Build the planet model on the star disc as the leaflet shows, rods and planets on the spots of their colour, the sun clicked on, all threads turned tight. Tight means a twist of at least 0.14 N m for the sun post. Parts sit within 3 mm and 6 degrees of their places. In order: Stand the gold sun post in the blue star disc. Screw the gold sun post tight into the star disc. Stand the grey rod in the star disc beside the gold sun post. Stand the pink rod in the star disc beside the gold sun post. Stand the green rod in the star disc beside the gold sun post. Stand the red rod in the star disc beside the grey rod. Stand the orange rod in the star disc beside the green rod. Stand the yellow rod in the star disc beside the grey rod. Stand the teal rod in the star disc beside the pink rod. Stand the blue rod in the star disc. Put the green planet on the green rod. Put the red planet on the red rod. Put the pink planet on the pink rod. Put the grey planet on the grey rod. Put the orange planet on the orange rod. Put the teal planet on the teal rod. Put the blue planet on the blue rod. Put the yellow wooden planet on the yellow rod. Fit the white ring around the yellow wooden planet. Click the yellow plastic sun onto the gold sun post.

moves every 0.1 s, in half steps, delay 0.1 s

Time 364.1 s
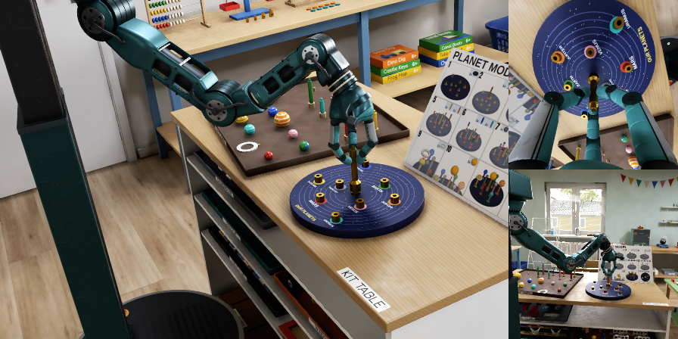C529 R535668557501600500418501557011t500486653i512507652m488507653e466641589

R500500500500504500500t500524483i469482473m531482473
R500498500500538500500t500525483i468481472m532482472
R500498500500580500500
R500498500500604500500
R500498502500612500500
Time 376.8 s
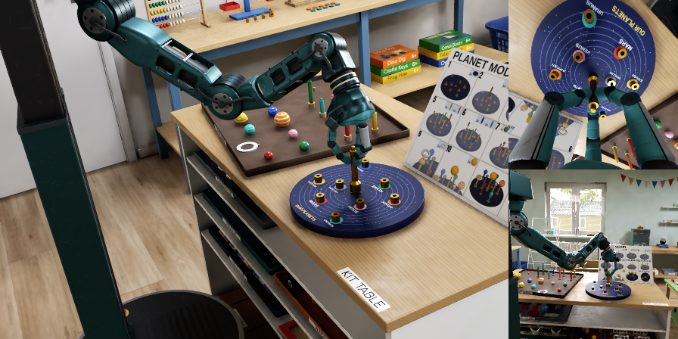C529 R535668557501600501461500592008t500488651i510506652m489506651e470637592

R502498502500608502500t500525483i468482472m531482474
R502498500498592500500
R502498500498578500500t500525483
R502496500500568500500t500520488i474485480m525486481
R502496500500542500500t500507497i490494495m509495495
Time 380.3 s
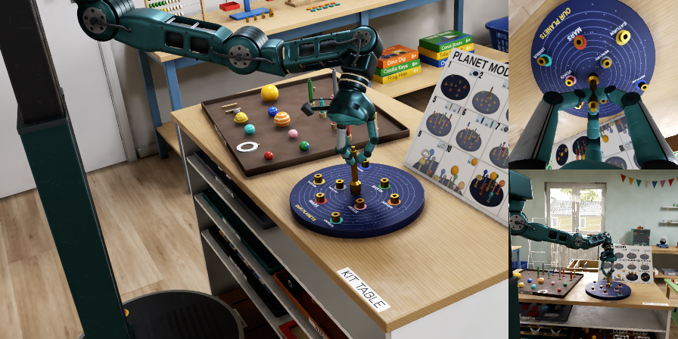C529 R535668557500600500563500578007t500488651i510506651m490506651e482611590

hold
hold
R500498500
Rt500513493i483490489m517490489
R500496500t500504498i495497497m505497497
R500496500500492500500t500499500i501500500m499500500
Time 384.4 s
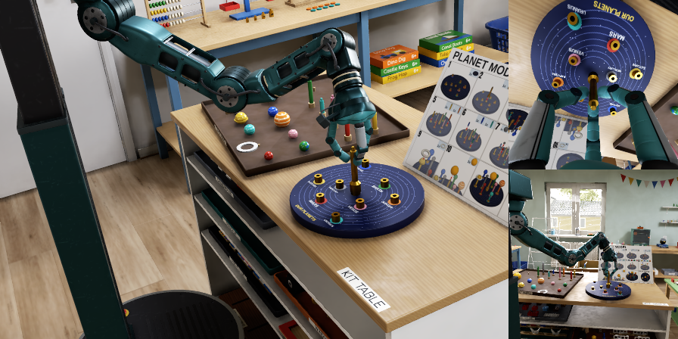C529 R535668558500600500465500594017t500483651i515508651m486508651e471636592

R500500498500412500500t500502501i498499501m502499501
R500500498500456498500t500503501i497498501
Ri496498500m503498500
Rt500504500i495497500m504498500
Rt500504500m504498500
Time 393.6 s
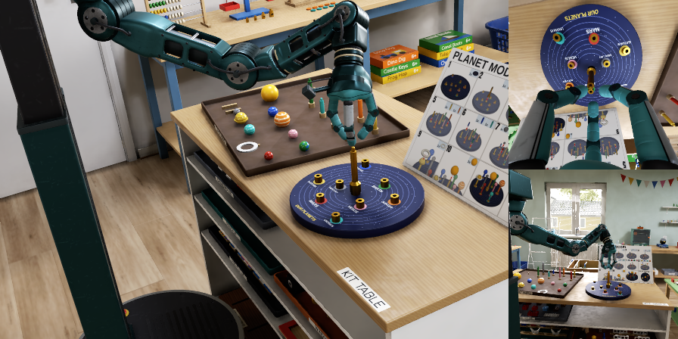C529 R535655560500600500521500598023t500480652i517510652m483510652e479621593

R520486585500468500500t500499500i501501500
R521492595500464500500
R519498597500462500500
R517500596500462500500
R517500596500464500500
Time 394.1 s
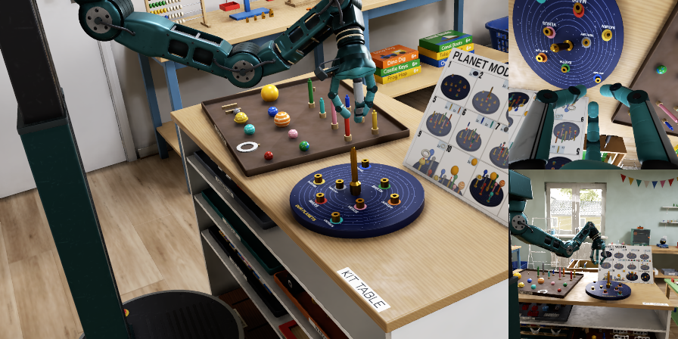C529 R540652583500600500489500599025t500479652i518511652m482510653e480625605

R517502598500464500500
R515504598500462500500
R513504597500462500500
R511502597502462500500
R510502599502462500500
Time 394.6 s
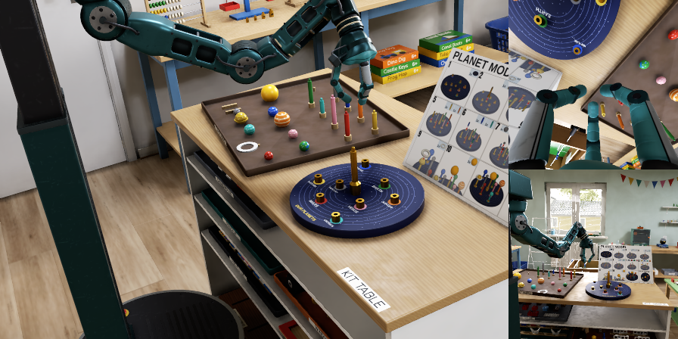C529 R544653609500600499457501590025t500479652i518511652m482510653e479627619

R508502598500464500500
R506502598500464500500
R504502599500462500500
R502504599502462498500
R500504598502462498500
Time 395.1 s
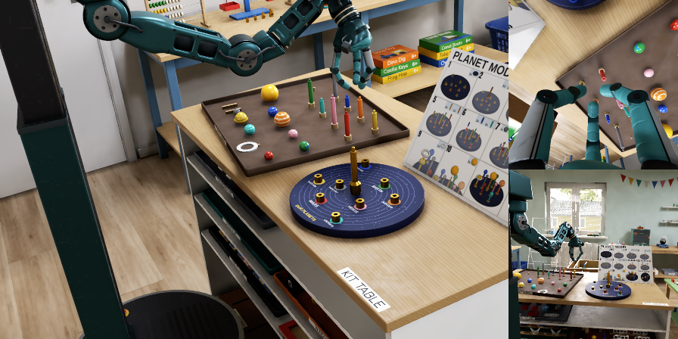C529 R546653635500600499428500570025t500479652i518511652m482510653e477627632

R496504598500462500500
R496502598500462500500
R494502597500464500500
R492502599502464498500
R490502598502462498500
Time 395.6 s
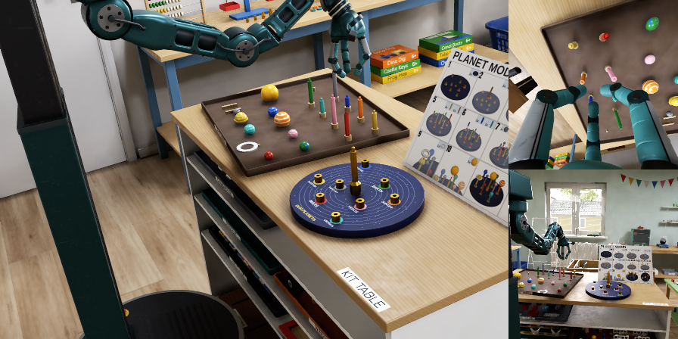C529 R545654661500600499409500542025t500479652i518511652m482510653e475625644

R490504598502462500500
R488504598500462500500
R486506597500464500500
R486508597500464498500
R487512593502464498500
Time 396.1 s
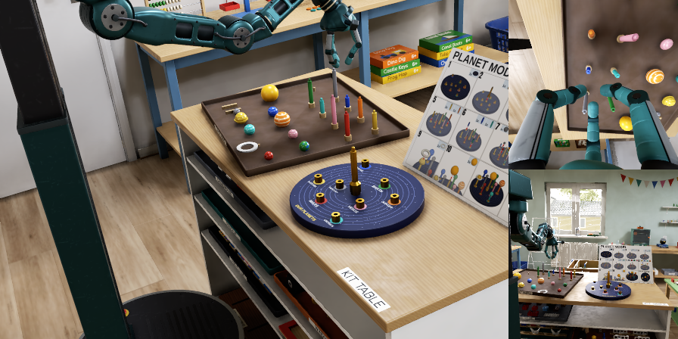C529 R542656687500600499400500508025t500479652i518511652m482510653e472620655

R486516587502466500500
R489518567502472500500
R491522549502480498500
R496520526500490498500
R499514512500496500500
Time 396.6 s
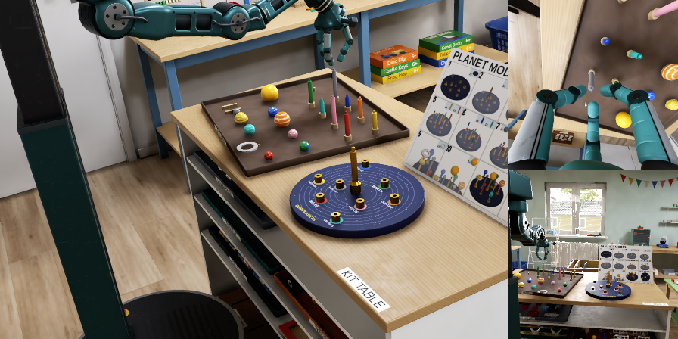C529 R539661706500600500401500483025t500479652i518511652m482510653e469612663

hold
hold
R500502498
hold
hold
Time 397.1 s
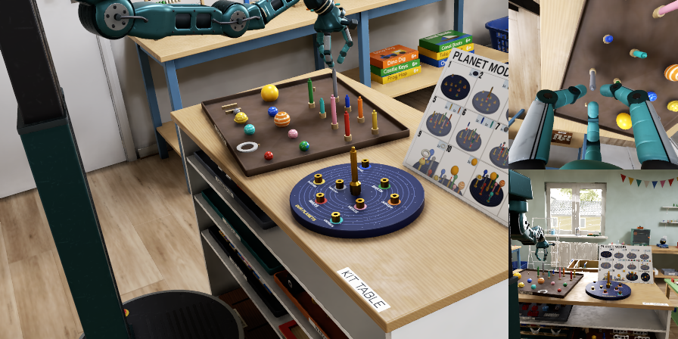C529 R539662706500600500402500482025t500479652i518511652m482510653e469611664

hold
R500520498
R502542498502498498500
R502550498
R502542500500500500500
R500524500
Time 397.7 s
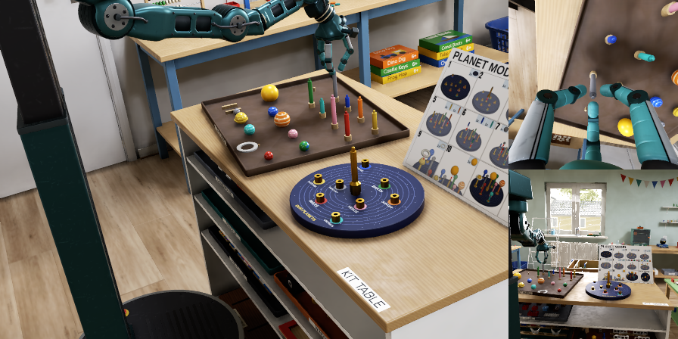C529 R539669706500600501402501482025t500479652i518511652m482510653e469614663

hold
hold
Rt500503500i498499500m503498500
Rt500505500i493496500m505497500
Rt500505500i492495500
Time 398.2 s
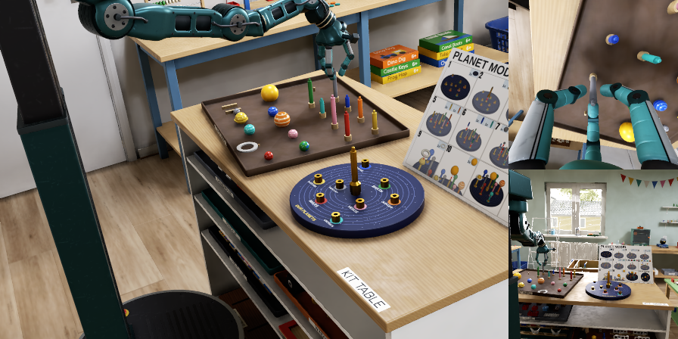C529 R539672706500600500402500482024t500480652i518511652m483510653e469613663

Rt500505500i496497500m505497500
Rt500505500i496498500m504498500
Rt500503499i495497498m505497498
Rt500511494i485491491m515492491
Rt500517490i478487484m522487484
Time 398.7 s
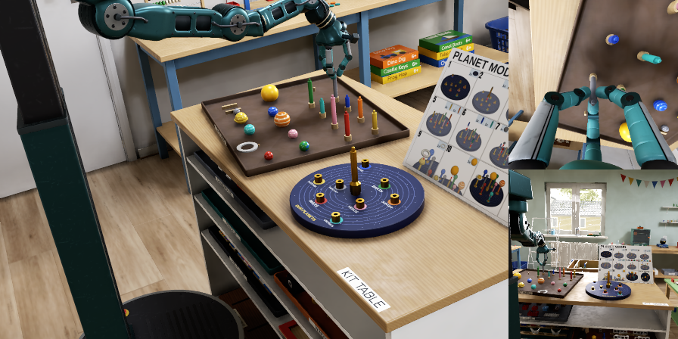C529 R539672706500600500402500482010t500487653i511506653m488507653e469613663

Rt500515491i480489486m520489486
R500494500t500515491i480488486m520488486
R500488500t500517490i477487484m522487484
R500482500t500519489i475486482m524486482
R500476500t500520488i474485480m525485480
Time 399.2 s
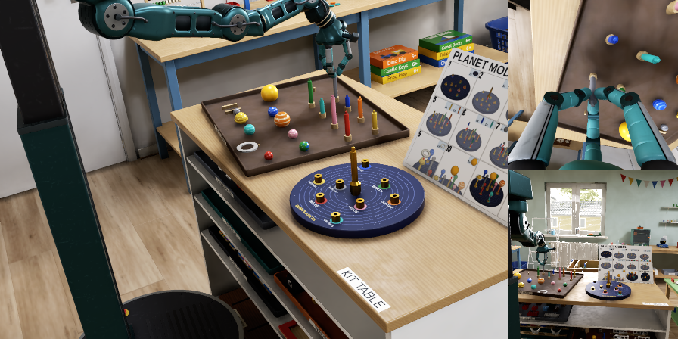C529 R539671706500600500402500482006t500488651i509505651m490506651e469613663

R500460498500502500500m526485480
R500442492500504500500
R501424476500512500500
R504418454500520500500
R508430428500526500500
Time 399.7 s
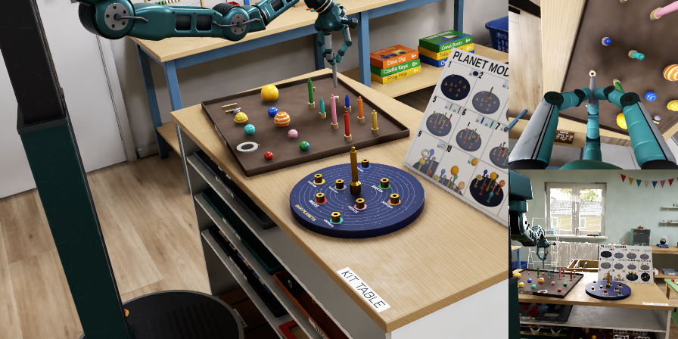C529 R539658704501600500401501486006t500488651i509505651m490506651e469613663

R509450408500532502500
R509470397500536502500
R510484392500536502500
R508496391500536502500
R507500391498536502500t500521487i474484479
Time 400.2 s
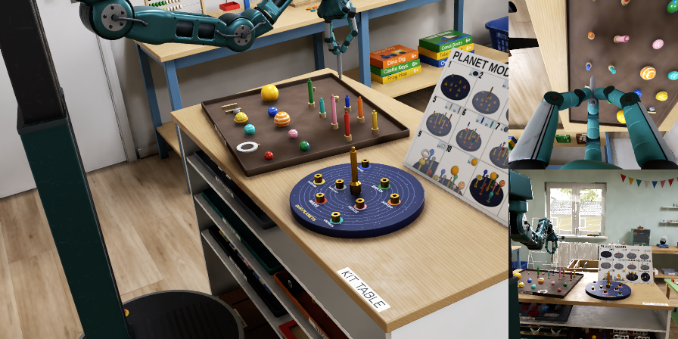C529 R542646681501600501401501515006t500488651i509505651m490506651e473619654

R505502390498536502500
R503504390500536502500
R501504389500536502500
R498504391498538500500
R494504390498538500500
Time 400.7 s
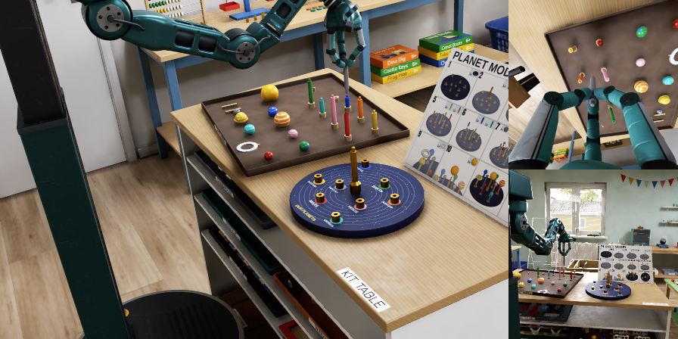C529 R543646652500600501411500546006t500488651i509505651m490506651e475626640

R492504391500536502500i473484478m526484479
R490504391500534502500
R490504391498536502500
R488504393498536500500
R483504394500536500500
